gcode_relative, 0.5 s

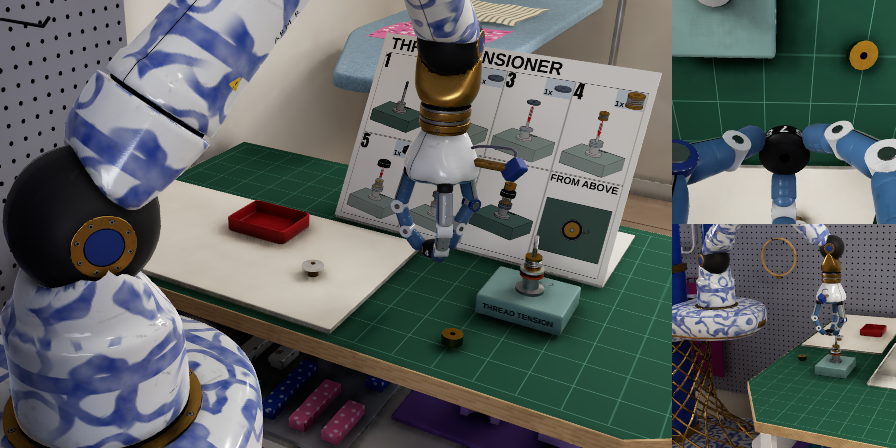R 536 -96 90, 0 -1 -100, -88 48 0, 29, tips 0 -23 146, 21 11 147, -19 11 147. Base. Camera -349 -438 551, 80 43 -42, 49 -87 2

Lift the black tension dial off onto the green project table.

G91 G1 X-5.2 Y11.5 Z-62.7 A0.2 B-0.4 C0.4 S14.6
